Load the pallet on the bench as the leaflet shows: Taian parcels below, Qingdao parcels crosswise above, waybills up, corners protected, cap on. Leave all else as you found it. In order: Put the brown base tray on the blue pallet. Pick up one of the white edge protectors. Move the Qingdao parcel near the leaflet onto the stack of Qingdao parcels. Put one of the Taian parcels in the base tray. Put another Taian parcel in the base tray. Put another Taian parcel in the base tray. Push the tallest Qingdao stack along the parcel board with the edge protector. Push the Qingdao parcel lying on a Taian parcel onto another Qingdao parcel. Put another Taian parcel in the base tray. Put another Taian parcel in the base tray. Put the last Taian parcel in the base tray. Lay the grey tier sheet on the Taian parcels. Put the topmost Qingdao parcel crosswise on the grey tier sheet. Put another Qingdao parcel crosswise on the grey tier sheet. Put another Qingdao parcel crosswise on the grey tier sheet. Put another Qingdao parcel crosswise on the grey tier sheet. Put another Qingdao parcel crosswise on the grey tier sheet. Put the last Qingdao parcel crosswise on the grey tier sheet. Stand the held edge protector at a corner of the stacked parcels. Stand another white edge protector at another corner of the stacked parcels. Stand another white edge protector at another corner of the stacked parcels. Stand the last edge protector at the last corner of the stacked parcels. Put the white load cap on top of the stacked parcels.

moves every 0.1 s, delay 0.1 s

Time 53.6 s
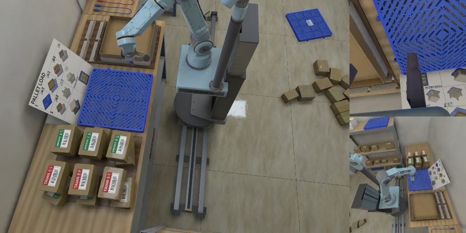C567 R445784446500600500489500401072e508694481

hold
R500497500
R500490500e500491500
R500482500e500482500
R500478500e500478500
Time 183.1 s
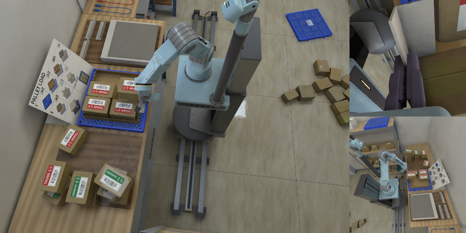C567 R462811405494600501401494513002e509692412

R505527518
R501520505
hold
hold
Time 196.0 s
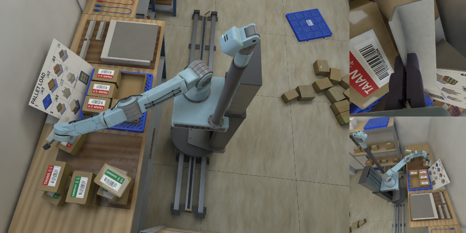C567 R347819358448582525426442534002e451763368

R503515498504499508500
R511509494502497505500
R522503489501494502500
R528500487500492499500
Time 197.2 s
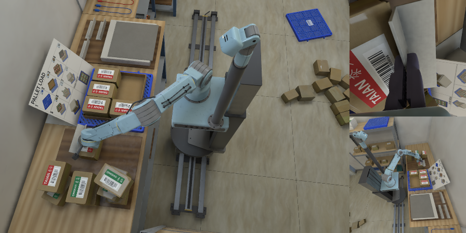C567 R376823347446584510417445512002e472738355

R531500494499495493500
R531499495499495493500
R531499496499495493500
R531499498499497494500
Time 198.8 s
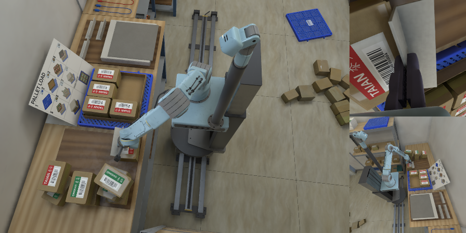C567 R430822344459591505409459507002e501713354

R525500500500503499500
R515500500500502500500
R507498499
R506488496500500499500
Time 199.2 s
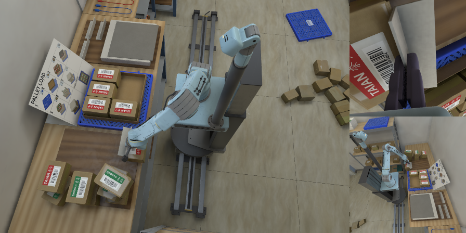C567 R439822344460591506409459511002e510712351

R511479490500500497500e514487508
R528486479499500495500
R544498469499500493500
R553505465500500492500
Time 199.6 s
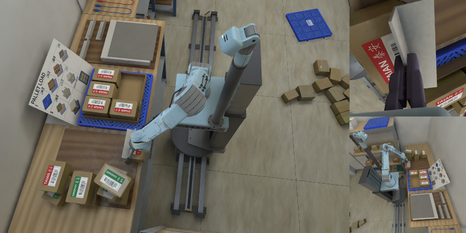C567 R448816337465594505407465511002e516708353

R553505465499500491500
R547504468499500492500
R537504475499500493500
R522503485
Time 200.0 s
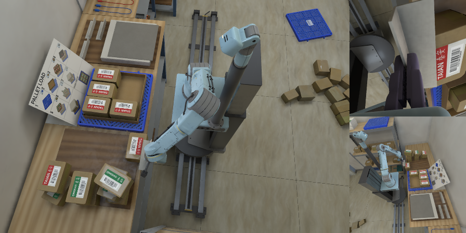C567 R471818322478597504403477511002e530709350

hold
R500500500
hold
R500502500500500498500
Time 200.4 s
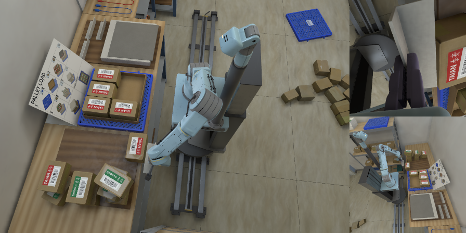C567 R473819320479598504403478512002e531710350

R498513501499500489500e473503499
R495525501498500481500e454511496
R495537501498500484500e457521490
R498544500499499492500
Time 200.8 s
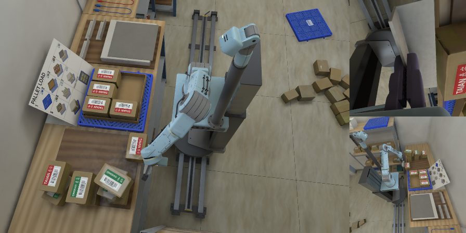C567 R472826321496600502401496512002e520712349

R500538500
R499527500499500499500
R500513500
R499505500
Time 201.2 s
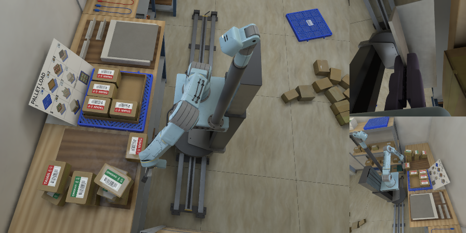C567 R472841321501600502401501511002e511722344

R493501501
R486500502
R482500502
R482500503
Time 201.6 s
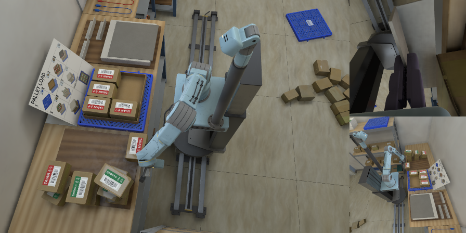C567 R468841321501600501401501511002e508723344

R484500502
R485499502
R490499501
R496499500500500501500
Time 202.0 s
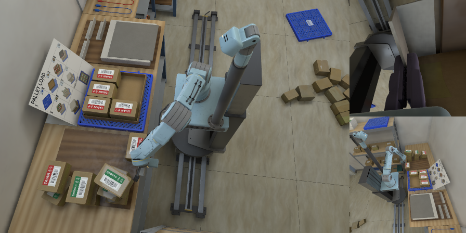C567 R461841322501600501401501511002e503724344

R500495500501500505500
R501491500501500508500
R501487499501500507500
R501487500501500505500
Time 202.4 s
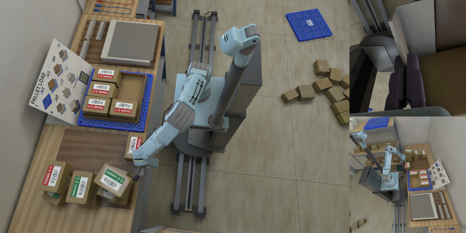C567 R461839322494600502401493511002e507723344

R501492501
R501496500
R499499500
hold
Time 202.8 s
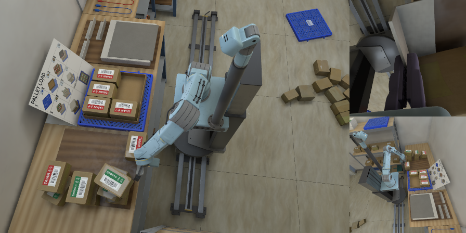C567 R461836322491600502401491511002e511721344

hold
R503499508
R505496514
R504483512
R502469506501500500500
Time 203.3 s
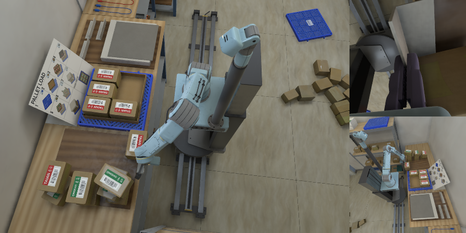C567 R462835325491600502401490511002e511719345

R501456506501497500500
R501453510501492500500
R500461521501484500500
R500475530501477500500
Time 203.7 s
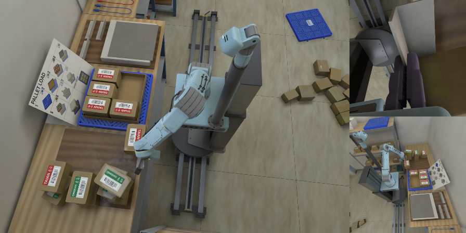C567 R463816329491600501400491502002e516704357

R499486535500473500500
R499492536500472500500
R500496536501472501500
R500499536501472501500
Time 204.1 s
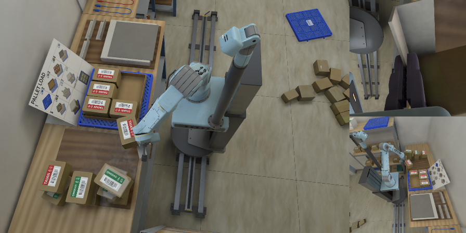C567 R462811345491600497408491462002e509694372

R500500538501471500500
R499499539500470500500
R500499539500470500500
R500499539501470500500
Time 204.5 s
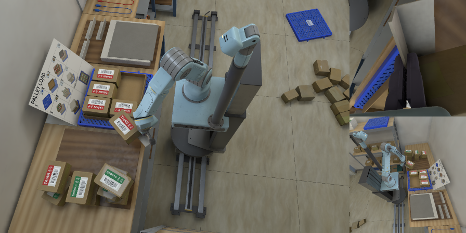C567 R462811359493600494430490430002e502690384

R500500538500470501500
R500500536500472501500
R500499532500476501500
R500499524500482500500
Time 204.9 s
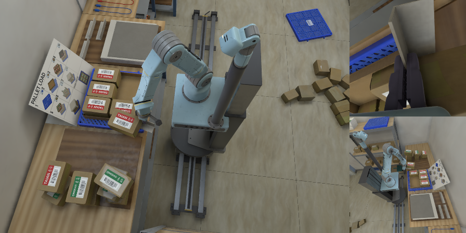C567 R463811377497600491472490404002e493686403

R500500513500490500500
R499500504500497501500
R500499500
R500499500
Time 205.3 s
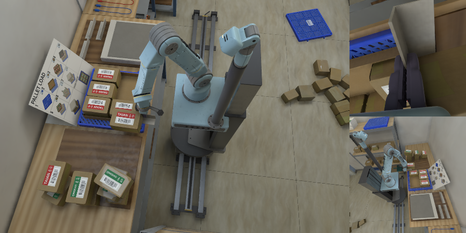C567 R463811382498600490485490402002e493686406

hold
B500495500
B500483500
B500468500
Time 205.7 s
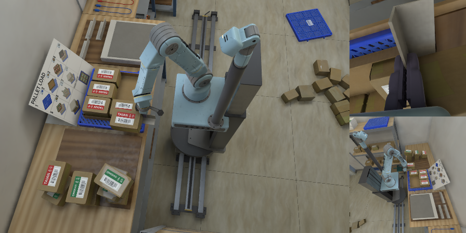C567 R463811382498600491484490402002e493686406

R500499502499499501500 B499455500
R500499501 B499448499
B500448499
B500454500
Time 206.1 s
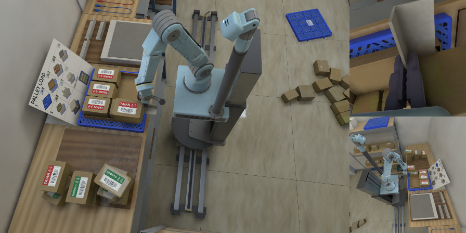C567 R465811400497599490485490402002e494686424

B499464500
B499479500
hold
hold
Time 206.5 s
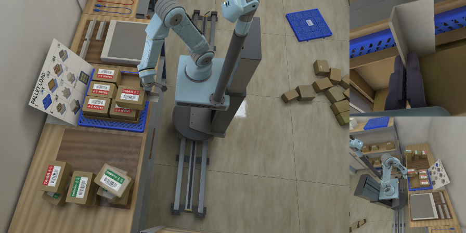C567 R467810417497599490485489402002e496686440

hold
hold
hold
hold
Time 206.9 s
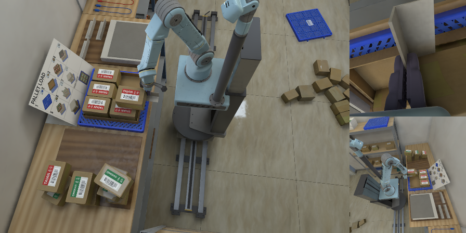C567 R466811416497599490485490402002e496686440

hold
R500505500
R500510501
R500511501501500500500
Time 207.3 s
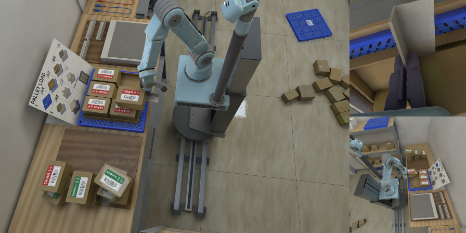C567 R467812416497599490485490402002e495686440

R500509501503501500500
R500504499505501500500
R500500499506500499500
R500499499505500499500
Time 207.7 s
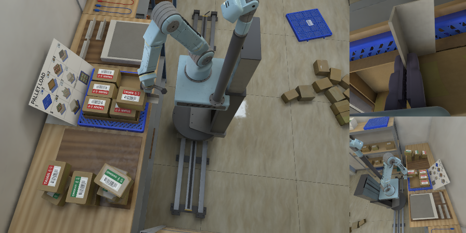C567 R467815416498600496485495401002e493688435

R500499500504500499500
R501499506
R502500514
R502500519
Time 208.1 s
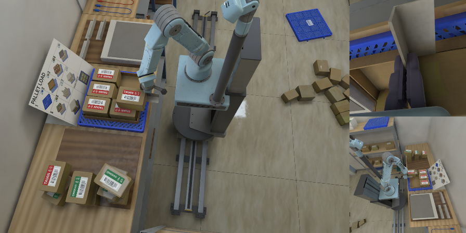C567 R467815418499600500485500401002e496688431

R503500519
R504500518
R503500516
R501500510
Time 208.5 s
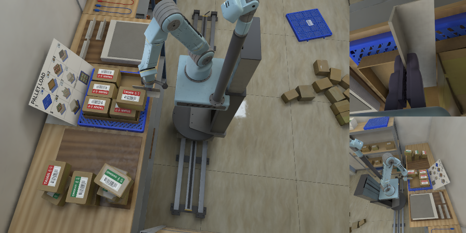C567 R468815426499600500485500401002e495687436

hold
hold
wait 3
R500500499
hold
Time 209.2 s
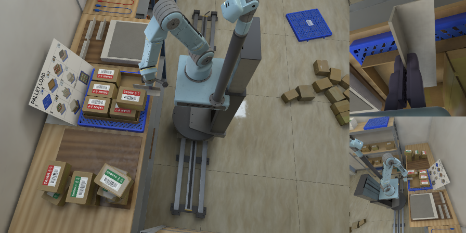C567 R468815428499600500485500401002e494687437

R499500499
hold
hold
R500479500
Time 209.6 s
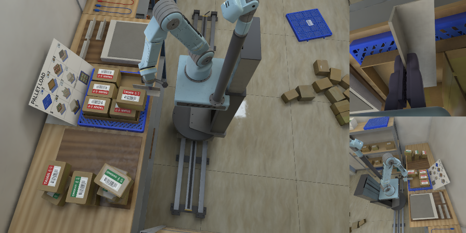C567 R468815427499600500485500401002e494687437

R500456500
R501442499500501500500
R500444495500504500500
R498464484499514500500
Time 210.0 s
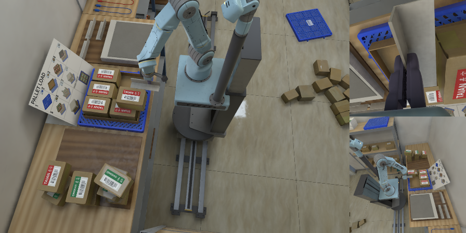C567 R468796427499600500483500401002e510680444

R497485473497525501500
R496497467496530502500
R498499468496531502500
R501500471496531503500
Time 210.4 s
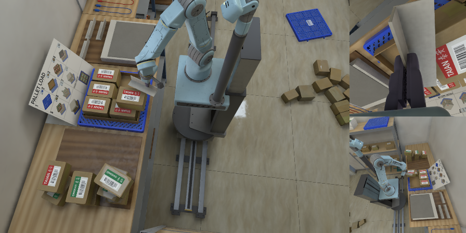C567 R467789415496600497449496414002e517678445

R503500472497531504500
R507500475497531503500
R509500476497531504500
R507500476498531504500
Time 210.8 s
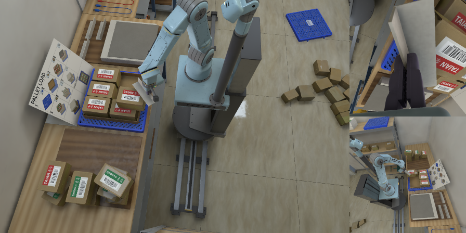C567 R469789404489599496416489448002e518679440

R506499475499531504500
R505500474499532504500
R504501474499531505500
R503506478500526504500
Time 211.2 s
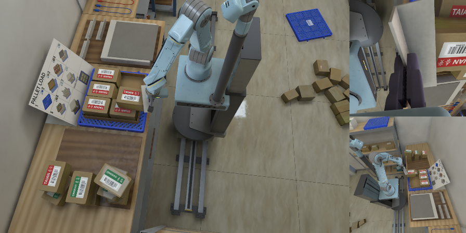C567 R471789391481598503402481497002e522681429

R501510484500519503500
R500508492500511502500
hold
hold
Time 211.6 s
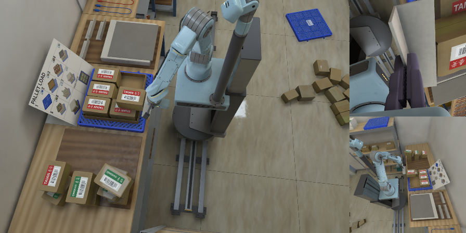C567 R472792387479598507404478515002e523683422

hold
R499512501498500489500e485505493
R498524501497500480500e470512486
R496536501497499483500e466517480
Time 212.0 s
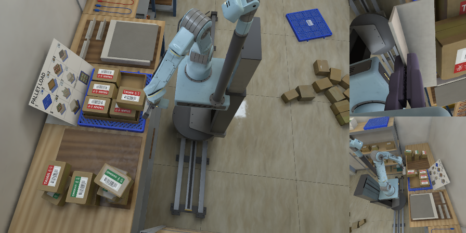C567 R472796387489599505402489515002e521684421

R499544500498499492500e469521477
R501540500499500497500e476519479
R499528500
R500516501
